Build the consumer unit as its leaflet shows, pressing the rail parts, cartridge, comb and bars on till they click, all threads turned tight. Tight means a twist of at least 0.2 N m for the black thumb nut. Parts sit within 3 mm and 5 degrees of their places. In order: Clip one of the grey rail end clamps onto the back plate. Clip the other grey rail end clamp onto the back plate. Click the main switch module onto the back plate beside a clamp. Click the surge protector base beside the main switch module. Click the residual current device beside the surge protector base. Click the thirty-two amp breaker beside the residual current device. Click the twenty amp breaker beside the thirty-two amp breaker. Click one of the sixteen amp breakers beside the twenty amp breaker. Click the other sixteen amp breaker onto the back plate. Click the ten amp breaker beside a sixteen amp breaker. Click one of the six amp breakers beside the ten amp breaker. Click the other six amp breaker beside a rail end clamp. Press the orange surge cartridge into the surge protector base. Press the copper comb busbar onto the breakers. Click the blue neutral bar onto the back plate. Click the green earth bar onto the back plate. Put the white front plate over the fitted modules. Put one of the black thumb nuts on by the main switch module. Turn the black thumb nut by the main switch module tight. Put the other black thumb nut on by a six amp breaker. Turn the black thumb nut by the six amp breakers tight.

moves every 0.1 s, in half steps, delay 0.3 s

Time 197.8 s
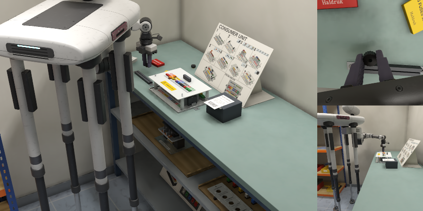C530 R479755806500600500577500436023e390688793

R532452386498464500500e543466511
R531456388498466500500e553488522
R527466398498472500500e559492522
R524480413498478500500e560508526
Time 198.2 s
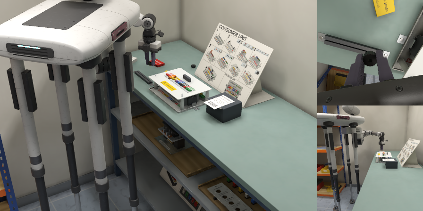C530 R485744784500600501590500455023e396678793

R516506447500488500500e545520523
R505528480
R500530498
R500518500
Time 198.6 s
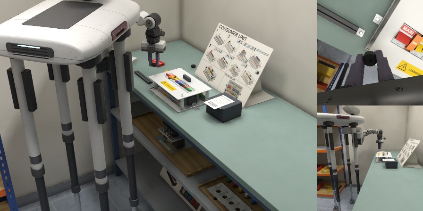C530 R490736763500600500597500475023e407675797

hold
R500502500
hold
hold
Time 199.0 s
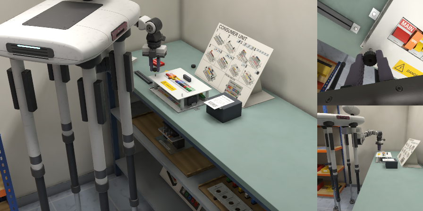C530 R491741760500600500597500477023e410679799

R502506502
R502514504
R502516502
R500514502
R500512500
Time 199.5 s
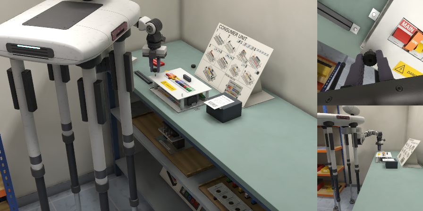C530 R491743761500600500597500477023e410679799

R498512500
R498516500
R498520500
hold
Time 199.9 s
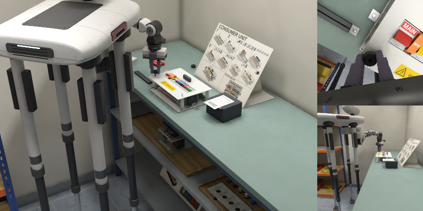C530 R491745761500600501597500477023e410680800

hold
R498506500
R498494500
R498490500
R500490500
hold
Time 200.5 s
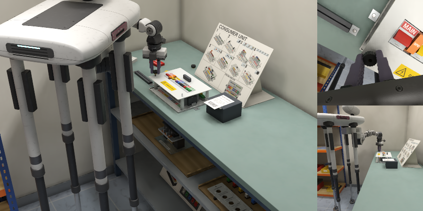C530 R491745761500600500597500477023e410680799

hold
hold
hold
R500502498
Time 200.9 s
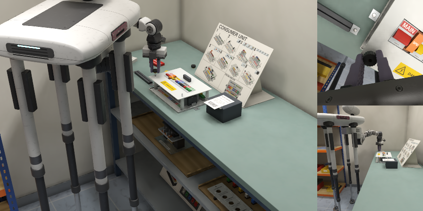C530 R491743761500600500597500477023e410679799

R500504498
R498508498
R498512498
R500512500
R500512500
R500510500
